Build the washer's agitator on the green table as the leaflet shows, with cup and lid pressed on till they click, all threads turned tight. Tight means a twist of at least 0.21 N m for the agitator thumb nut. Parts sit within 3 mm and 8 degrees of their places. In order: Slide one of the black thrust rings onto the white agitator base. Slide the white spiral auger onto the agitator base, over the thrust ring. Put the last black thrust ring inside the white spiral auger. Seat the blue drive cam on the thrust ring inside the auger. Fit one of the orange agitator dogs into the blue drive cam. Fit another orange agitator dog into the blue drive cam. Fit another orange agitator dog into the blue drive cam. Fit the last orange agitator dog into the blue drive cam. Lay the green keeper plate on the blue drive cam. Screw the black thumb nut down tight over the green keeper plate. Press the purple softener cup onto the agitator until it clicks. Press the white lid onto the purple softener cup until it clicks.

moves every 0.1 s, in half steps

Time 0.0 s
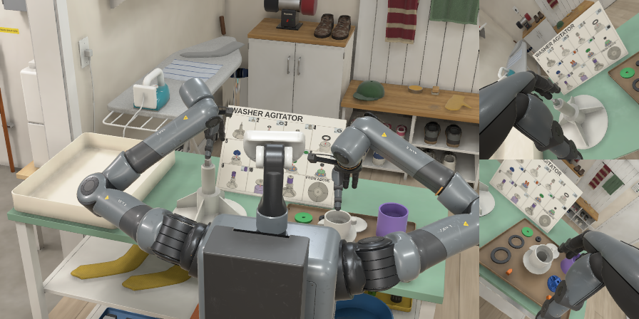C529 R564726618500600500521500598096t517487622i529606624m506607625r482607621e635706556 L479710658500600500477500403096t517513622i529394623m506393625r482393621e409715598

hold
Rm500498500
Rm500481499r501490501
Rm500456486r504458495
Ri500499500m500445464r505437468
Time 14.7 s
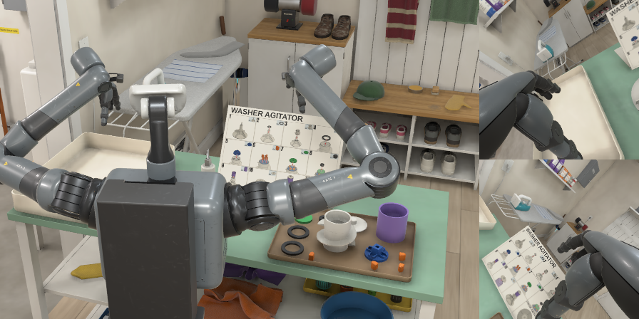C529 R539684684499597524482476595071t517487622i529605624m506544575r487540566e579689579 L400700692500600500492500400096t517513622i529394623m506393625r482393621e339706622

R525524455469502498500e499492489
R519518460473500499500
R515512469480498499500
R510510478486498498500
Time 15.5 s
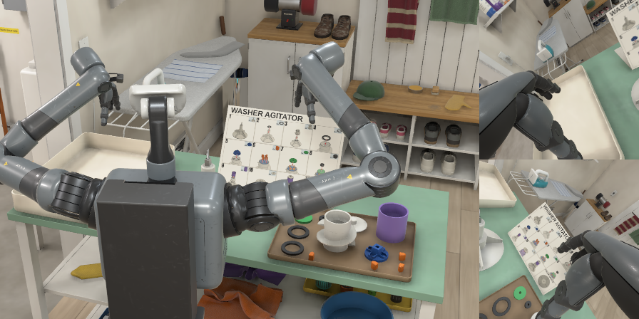C529 R544689673500600501482499598071t517487622i529605624m506544575r487540566e579687576 L400700692500600500492500400096t517513622i529394623m506393625r482393621e339706622

R499520502t500501500i500497501
R499544502t500506502i499488502
R500570500t500512502i499484499
R500590500t500514501i499487497
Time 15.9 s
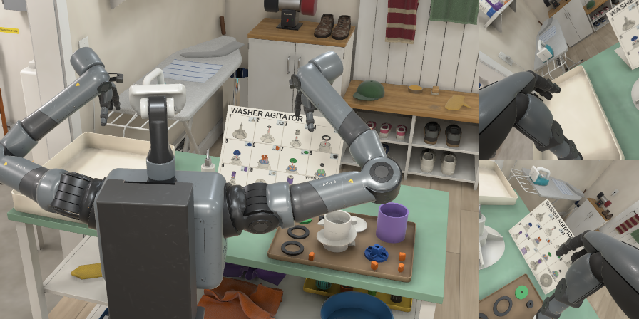C529 R544698673500600501482499598059t517493624i528593625m506544575r487540566e580693575 L400700692500600500492500400096t517513622i529394623m506393625r482393621e339706622

R501610502t500510499i499491493
R501620502t500508494i500495493
R500626500t500509496i500496498
R500624500t500517501i499486497m500500497r500501498
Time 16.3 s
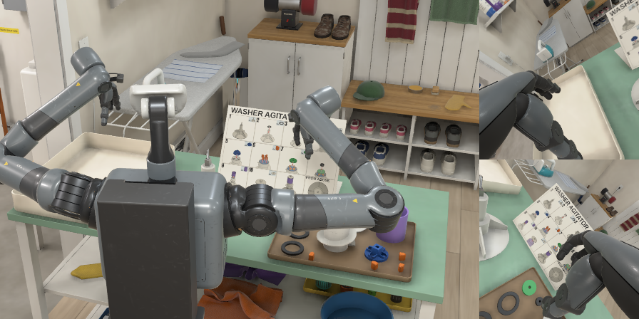C529 R544723673500600501482499598040t517507620i527583618m506544575r487540566e582711572 L400700692500600500492500400096t517513622i529394623m506393625r482393621e339706622

R500624500t500499499i500500499m500500499r500500501e496544468
R500626500498500499500t500499496i500503500r500500501e495536472
R498626499t501506497i500496499m500500499r500500499e494538476
R500626500t500497498i500503500m500500501r500501500
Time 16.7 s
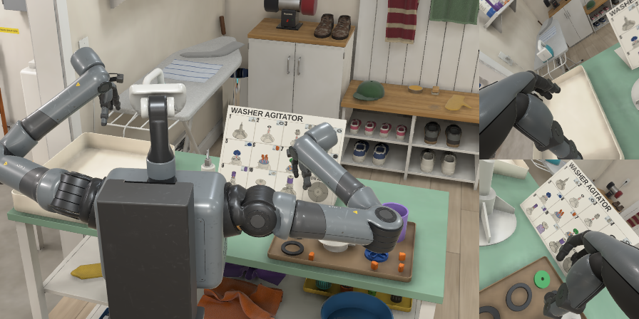C529 R544750673500600500482500598033t517512619i527580617m506544574r487540566e581720566 L400700692500600500492500400096t517513622i529394623m506393625r482393621e339706622

R500616500t500499500i500499500
R500606500t500506499i500495499m500500499r500500498
R500586500t501516498i499485497m500500497r500500497
R500564500t500513498i499489497
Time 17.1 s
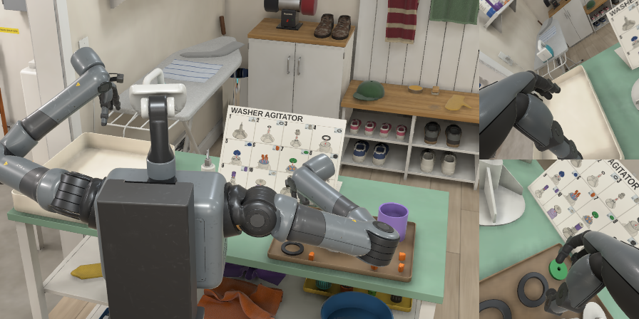C529 R544773673499600500482499598022t518519618i526572616m506544573r487541564e579728564 L400700692500600500492500400096t517513622i529394623m506393625r482393621e339706622

R501534498t500505499i500497499m500500497r500500497
Rt499485500i501515502m500500503r500499503
R500500500t499490494i501510495
Rt500488497i501511500r500500504
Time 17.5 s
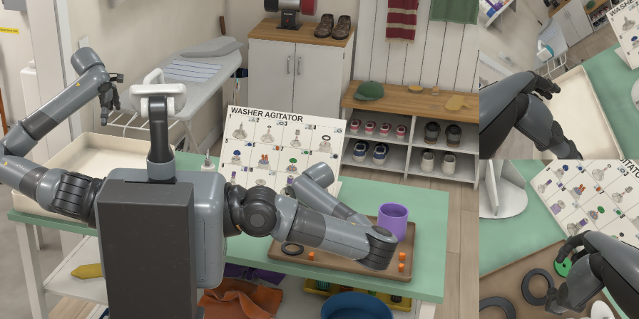C529 R544777673499600501482499598028t517515616i527577615m506544574r487540565e578730563 L400700692500600500492500400096t517513622i529394623m506393625r482393621e339706622

R500502500t500493499i501506502
R501516498
R501532498
R501542498
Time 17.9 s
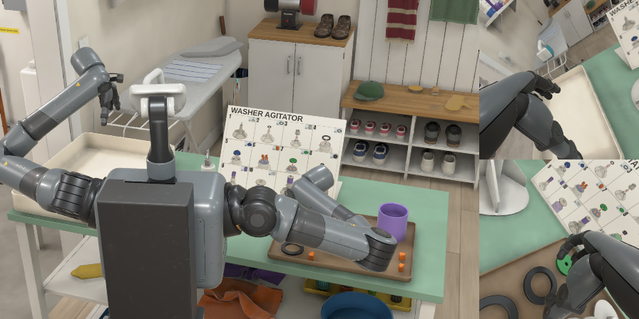C529 R544781673500600501482499598038t517509615i527584616m506544575r487540567e577732563 L400700692500600500492500400096t517513622i529394623m506393625r482393621e339706622

R499544498
R499542498
R501534498
R500524500
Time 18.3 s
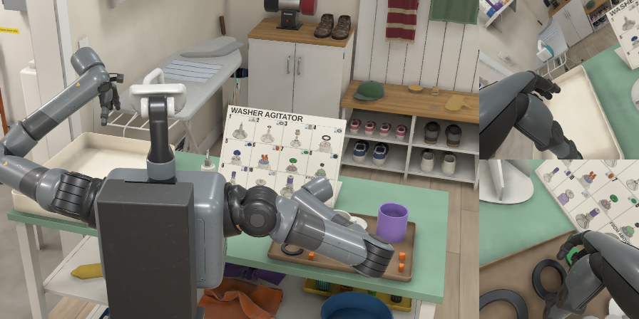C529 R544789673499600501482499598038t517509615i527584616m506544575r487540567e576736563 L400700692500600500492500400096t517513622i529394623m506393625r482393621e339706622

R500518500
R500510500
Rt500500501
hold
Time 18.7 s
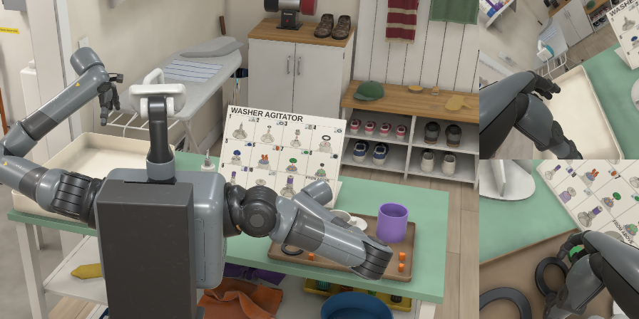C529 R544791673500600501482499598039t517508615i527584616m506544575r487540567e575737563 L400700692500600500492500400096t517513622i529394623m506393625r482393621e339706622

hold
R502502501t501504500i500497500r500500499 L516502509508508500500t500495501i499505501m500506500r501506500
R502498501t501507499i500494499m500500498r500500497 L533504517517518498500t500489502i499511501m500511500r501511500
R500498500m500500497 L542512522522524496500t500489501i499511501m500512500r501512500
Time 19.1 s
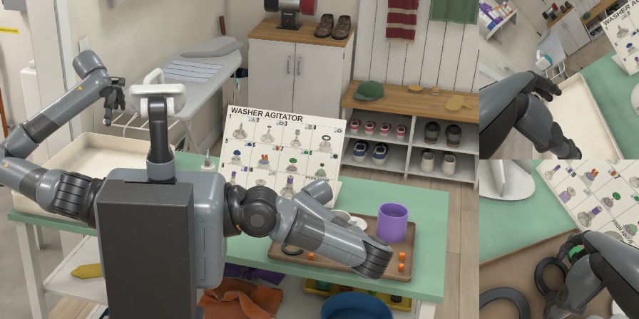C529 R544791673499600501482499598036t517511615i527582616m506544574r487540565e575736563 L404701694501600509483509402087t517505624i528403625m506401625r483401621e339707622

R500498500t500505499m500500497r500500497 L546520523524526494500t500488500i499512500m500512500r501512500
Rt500505500m500500497r500500497 L544526522524526494500t500489500i499512500m500512500r501512500
Ri499495499m500500497r500500497 L544528522523526492500t500488500i499511500m500512500r501512500
R500498500t501506499i500494499m500500497r500500497 L543530524523526490500t500486500i499511500m500512500r501512500
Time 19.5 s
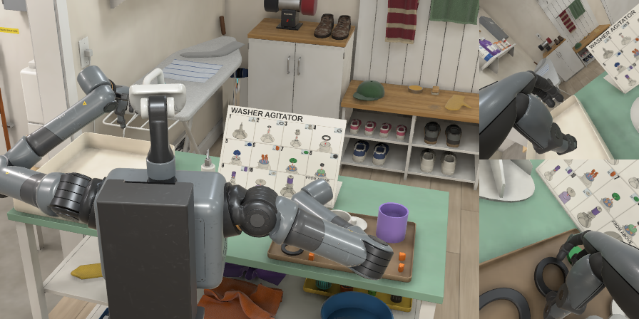C529 R544791673499600501482499598035t517511615i527582616m506544570r487540561e576736563 L414706700510596525465527410058t517491624i527417625m506416625r484416621e339715621

Rt501507499i500493499m500500497 L541534524523526490500t500488500i499511500m500512500r501512500
Rt501508499i499492499m500500497r500501498 L540536521523526490500t500499500i500501500m500501500r500505500
L538538521524528488500t500496500i500503500m500501500r500505500
Rm500500497r500501498 L534542520523528485500t500498500i500503500m500504500
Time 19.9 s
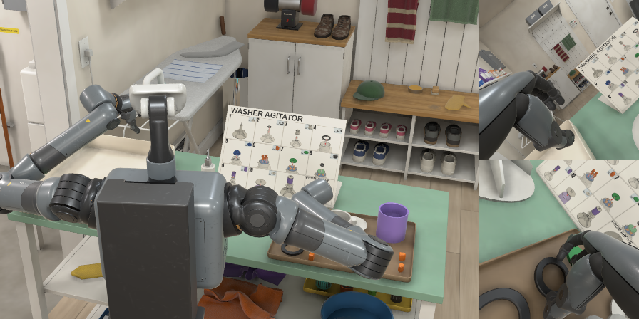C529 R544790673499600501482499598035t517511615i527582616m506544566r487541559e576736563 L423714705524589538451545425044t517483624i526423625m506422625r485425621e340726619

R500498500 L530546519521526485500t500496500m500505500r500502500
R500496500 L523546514518524486500m500501500
R500494500m500501499r500501498 L514542510514520487500t500493499i500504499m500501499
R500486500 L507526504508512492500t500499500i500501500m500501500
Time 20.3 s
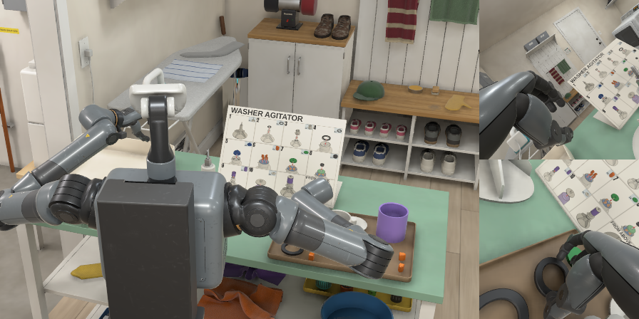C529 R544789673499600501482499598035t517511615i527582616m506545564r487542557e576736563 L428723708539581543445558440035t517478623i526428624m506426624r485427621e342737614

R500476500 L502508501t500496500i500503500m500503500
R498462499 Lt500502500i500499500m500501500
R498448499
R493432502
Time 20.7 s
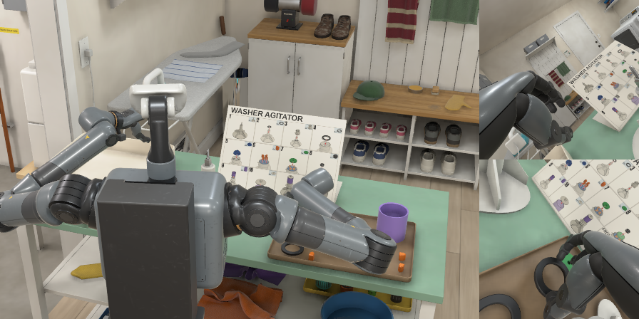C529 R544780673499600501482499598035t517511615i527582616m506545564r486543556e577732563 L428723708540581543445559441035t517479623i526428624m506427624r485427621e342737613

R486420505
R475410508
R465402513502498501500
R452402518e508466548
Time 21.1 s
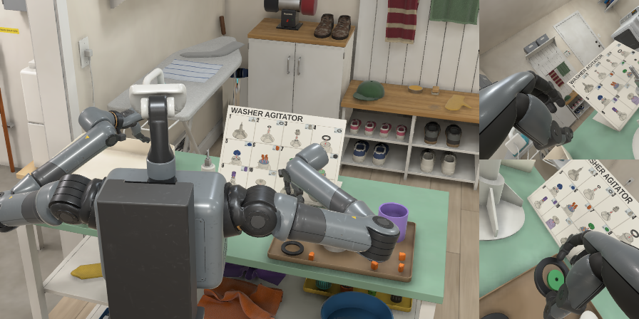C529 R538761675500600502481498598035t517511615i527582616m506545564r486543556e579726567 L428723708539581543445559441036t517480623i526427624m506427624r485427621e342737613

R443408520500498500500e508462556
R434414524e502472569
R427422526499498502500
R420426528 L500500500
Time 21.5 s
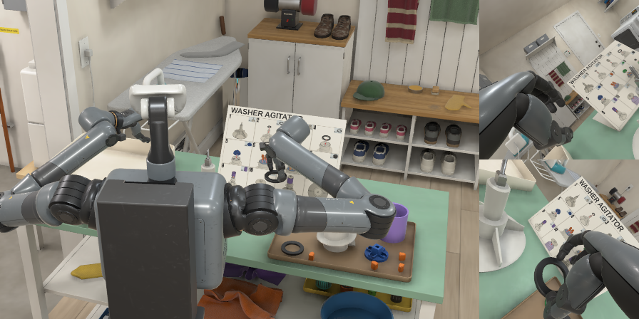C529 R523743680500600501480499598035t517511615i527582616m506545564r486543556e580720582 L428723708539581543445559441036t517480623i526427624m506427624r485427621e342738613

R416432529500498500500
R409438529500498500500
R406442533
R404448534501498502500
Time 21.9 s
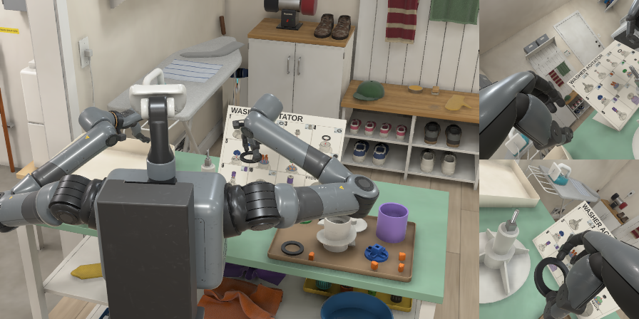C529 R503730687500600501479499598035t517511615i527582616m506545564r486543556e573719604 L428723708539581543445559441036t517480623i526427624m506427624r485427621e342738613

R402456534
R404466532502498501500
R407472531
R418484528502498501500
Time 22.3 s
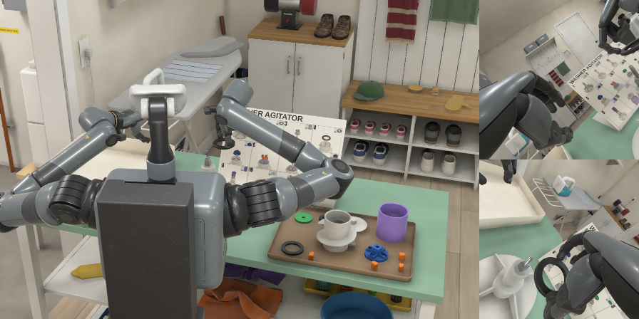C529 R483723693500600501478499597035t517511615i527582616m506545564r486543556e559717623 L428723708539581543445559440036t517480623i526427624m506427624r485427621e342738613

R432496523
R450510516499498502500
R468518510t502508499
R484514506
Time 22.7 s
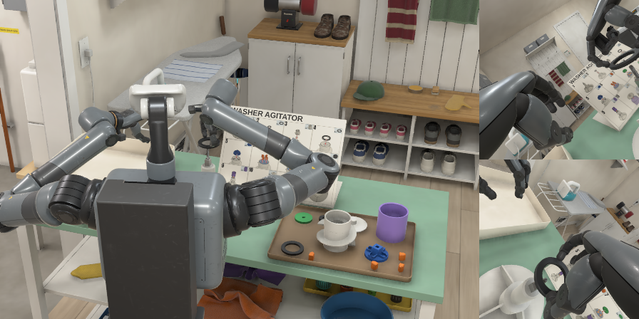C529 R473725697499600501477499597035t517511615i527582616m506545564r486543556e551716631 L428723708539581543445559441036t517480623i526427624m506427624r485427621e342738613

hold
R500500500502500501500
hold
hold
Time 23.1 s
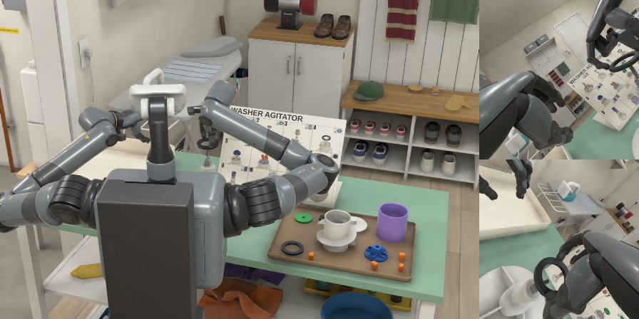C529 R473726697499600501477498597036t517511615i527582616m506545564r486543556e551717631 L428723708540581543445559441036t517480623i526427624m506427624r485427621e342738613

R502494494497500503500
R503492490497500505500
R502510492497500505500
R501534496497500505500
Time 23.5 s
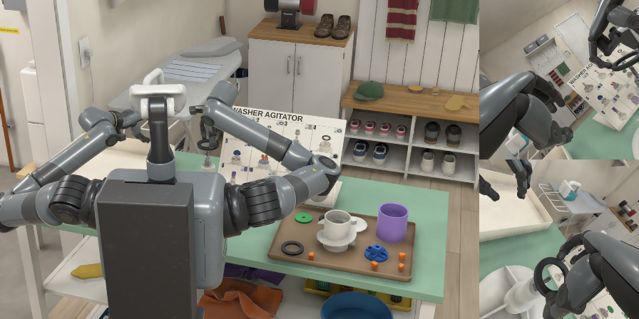C529 R473727695496600499477500597036t517511615i527582616m506545564r486543556e552718630 L428723708540581543445559441036t517480623i526427624m506427624r485427621e342738613

R502550501496500507500
R503560503495500511500
R504558501497500512500
R502548501497500510500
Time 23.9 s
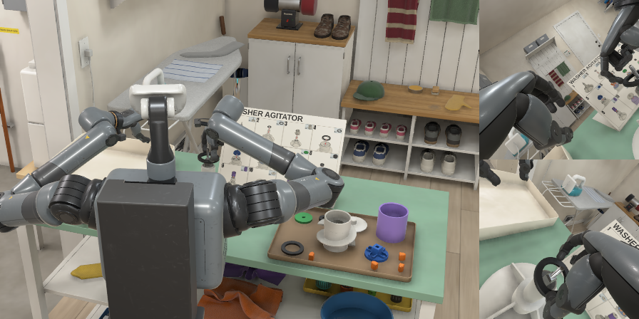C529 R473739696488599496477501597036t517511615i527582616m506545564r486543556e554725626 L428723708540581543445559441036t517480623i526427624m506427624r485427621e342738613

R500534500498500508500
R500524500
R501520498499500502500
R502520499499500504500
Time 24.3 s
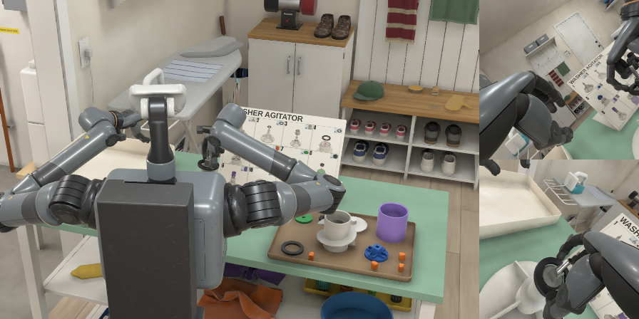C529 R473744696485599495476501597036t517511615i527582616m506545564r486543556e555729623 L428723708540581543445559441036t517480623i526427624m506427624r485427621e342738613

R504528501497500512500
R506538502494500521500
R508548502493500525500
R506554502493500525500t500506499i500497499
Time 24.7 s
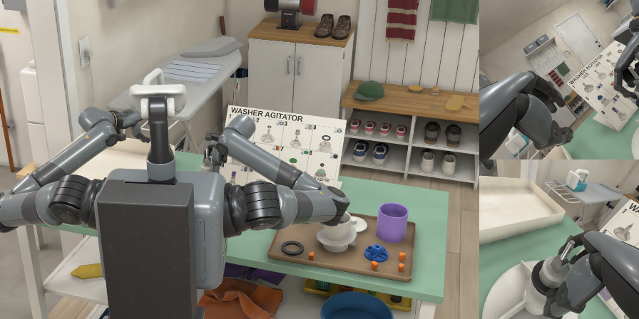C529 R474752696470595491476502597029t518514614i526576615m506545564r486543556e557735618 L428723708540581543445559441036t517480623i526427624m506427624r485427621e342738613

R504556501496500522500e511530466
R502552501498500516500t500505499
R500544500t501505499i500497499
R498534499t501505499
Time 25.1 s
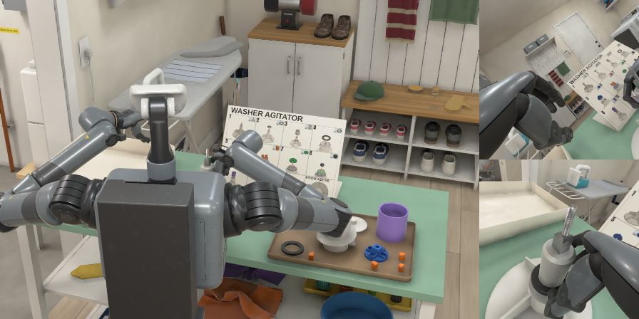C529 R474762696461592489476501597029t517515613i527576614m506545564r486543556e559740612 L429723708539581543445559441036t517480623i526427624m506427624r485427621e342738613

R498526499t501505499
R498518499i500497499
R500512500t501505499
Ri500496499
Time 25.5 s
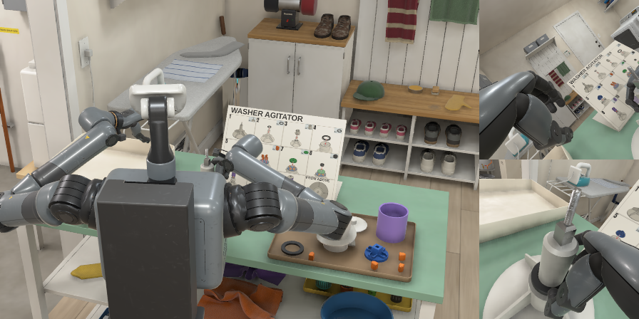C529 R474765696461592490476501597027t517517613i527576614m506545564r486543556e559742611 L428723708540581543445559441036t517480623i526427624m506427624r485427621e342738613

Rt501504499
Rt500502499i500497499
Rt500501499i500498499
hold
Rt500498501i500501501m500499502r500499502
Rt500493503i501506503m500500506r500499505
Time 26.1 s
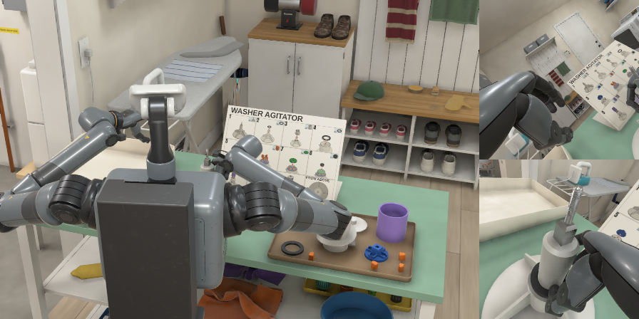C529 R474765696462592489476501597023t518520612i526575613m506545564r486542557e558742611 L428723708540581543445559441036t517480623i526427624m506427624r485427621e342738613

Rt500489504i501509504m500498508r500500507
Ri501508503m500499508r500500507
Rt499494502r500499505
Rm500501503r500498504
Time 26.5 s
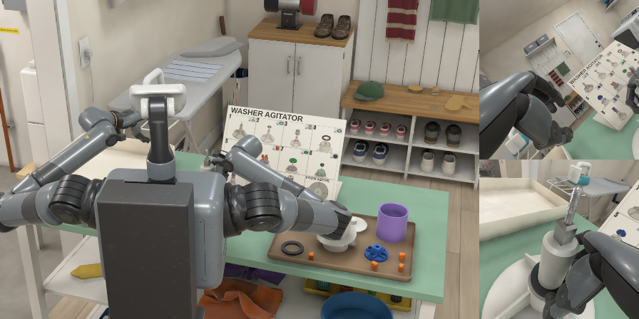C529 R474765696462592489476501597037t517509616i527584617m506543573r487541565e559742611 L428723708540581543445559441036t517480623i526427624m506427624r485427621e342738613

Rr500499502
R500494500
R500468500
R498438499
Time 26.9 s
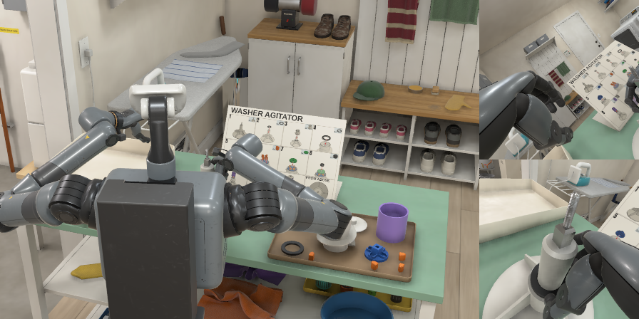C529 R474762696462592489476501597039t517508616i527584617m506544575r487540567e559741612 L428723708539581543445559441036t517480623i526427624m506427624r485427621e342738613

R498410499
R500392500
R500382500
R505382497500496500500
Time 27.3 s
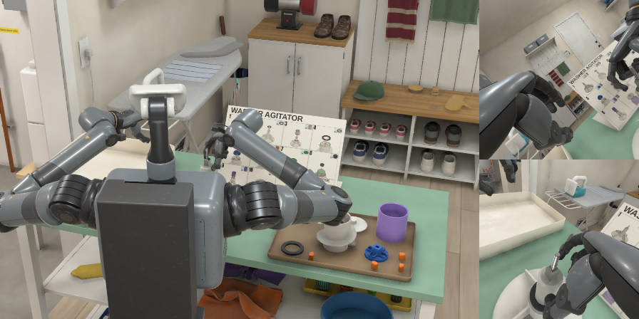C529 R474740696462592490476501597039t517508616i527584617m506544575r487540567e559732618 L428723708540581543445559441036t517480623i526427624m506427624r485427621e342738613

R533412484501486496500
R568450471502474492500
R596486460503464490500
R610510453505458489500
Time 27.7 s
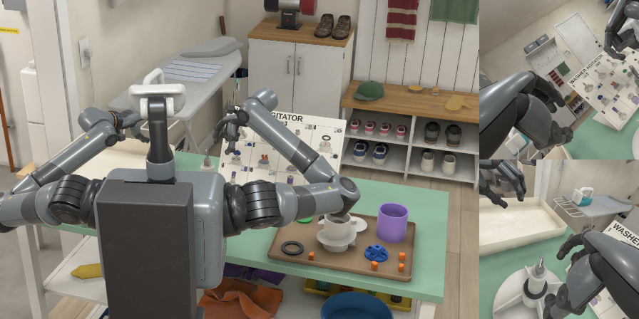C529 R487728690469594485460501592039t517508616i527584617m506544575r487540567e565726614 L428723708540581543445559441036t517480623i526427624m506427624r485427621e342738613

R613520450507456489500
R613524450508454488500
R613526450508454488500
R614528452507454489500
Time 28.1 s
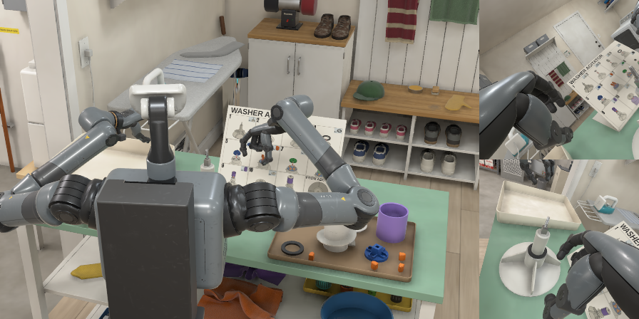C529 R511733679482597483432500574039t517508616i527584617m506544575r487540567e574725599 L428723708540581543445559441036t517480623i526427624m506427624r485427621e342738613

R615530458509456490500
R618532463511456490500
R620532464510454492500
R618534461510456492500
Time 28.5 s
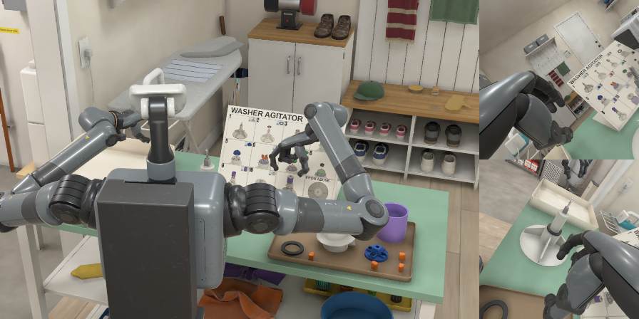C529 R537739671493599487412499548039t517508616i527584617m506544575r487540567e577726588 L428723708540581543445559441036t517480623i526427624m506427624r485427621e342738613

R615538457510456492500
R611542449510456494500e511486458
R603544447511458497500e515472452
R589544447511462497500e514464454
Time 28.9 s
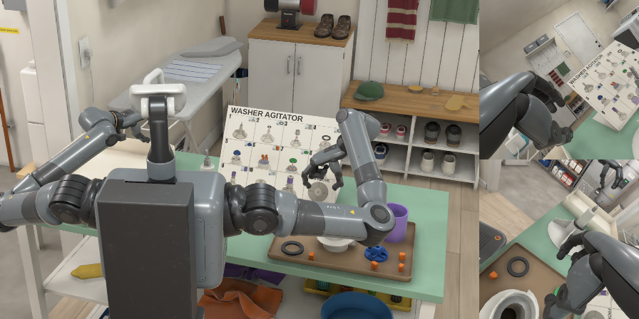C529 R560747662498600496402499518039t517508616i527584617m506544575r487540567e579724579 L428723708540581543445559441036t517480623i526427624m506427624r485427621e342737613

R562546455507470496500e508480463
R536540466505478497500e503494474
R515526481502488499500e500504485
hold
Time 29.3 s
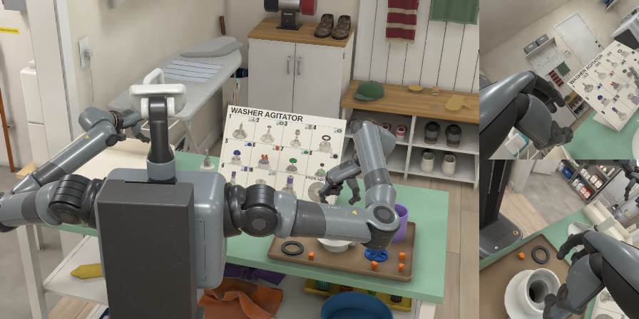C529 R570754654500600500400500501039t517508616i527584617m506544575r487540567e580722573 L428723708540581543445559441036t517480623i526427624m506427624r485427621e342737613

hold
R500500500
hold
Rt500498501i500503503m500500504
Rt500492505i501510506m500504521
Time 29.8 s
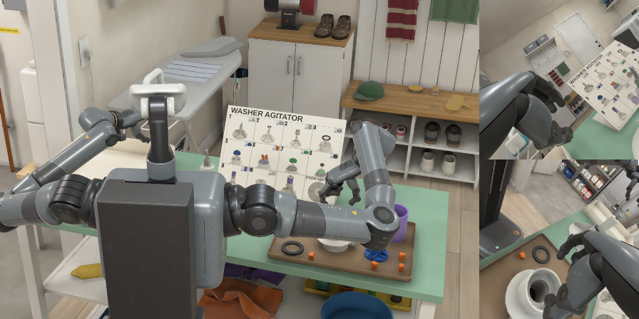C529 R570755654500600500400500501040t517508617i527585618m506544576r487540567e580722573 L428723708539581543445559441036t517480623i526427624m506427624r485427621e342737613

Rt500485506i501514507m500527542
Rt500484504i501514503m500552543
Rt500488501i501508501m500553526
Ri501506499m500538507
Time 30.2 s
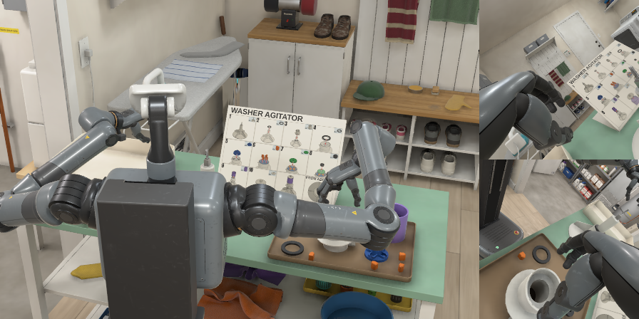C529 R570755654500600500400500501089t516490622i529603624m506589625r487540567e580722573 L428723708540581543445559441036t517480623i526427624m506427624r485427621e342737613

Rt501497500m500518500
hold
R500504500t500501501i500499501m500500499
R501518504m500498500
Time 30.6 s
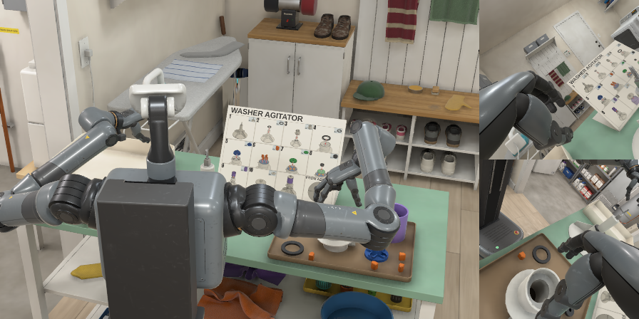C529 R570755654500600500400500501096t517488622i529606623m506606625r487540567e580722573 L428723708540581543445559441036t517480623i526427624m506427624r485427621e342737613

R504532507
R504542507
R501546504
R501542502i500502499
